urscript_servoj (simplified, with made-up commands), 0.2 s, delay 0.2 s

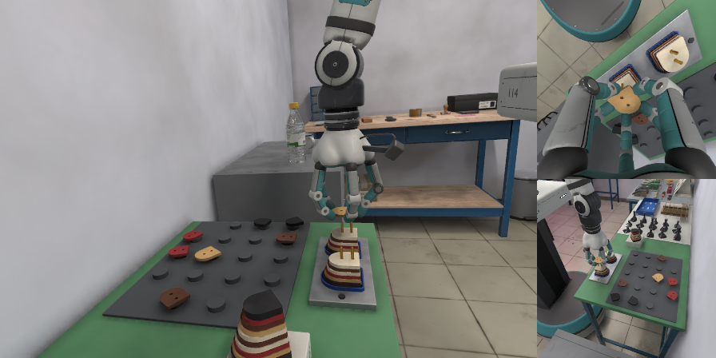R joints 10 28 134 0 18 -9, 416 -61 89, 0 0 -100, 100 -3 0, 39, tips 0 -27 146, 26 -8 146, 16 22 146, -17 22 146, -26 -8 146. Torso joints 651. Base. Camera 417 496 303, 23 -94 -26, -97 -21 -9
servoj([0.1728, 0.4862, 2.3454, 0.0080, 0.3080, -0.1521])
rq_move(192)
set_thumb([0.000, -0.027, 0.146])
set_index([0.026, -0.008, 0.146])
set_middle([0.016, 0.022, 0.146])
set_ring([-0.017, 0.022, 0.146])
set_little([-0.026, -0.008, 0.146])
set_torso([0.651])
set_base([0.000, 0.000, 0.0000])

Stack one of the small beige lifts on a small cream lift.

servoj([0.1714, 0.5174, 2.3396, 0.0016, 0.2866, -0.1526])
rq_move(215)
set_thumb([0.000, -0.019, 0.143])
set_index([0.015, -0.005, 0.141])
set_middle([0.009, 0.012, 0.141])
set_ring([-0.010, 0.014, 0.142])
set_little([-0.014, -0.006, 0.141])
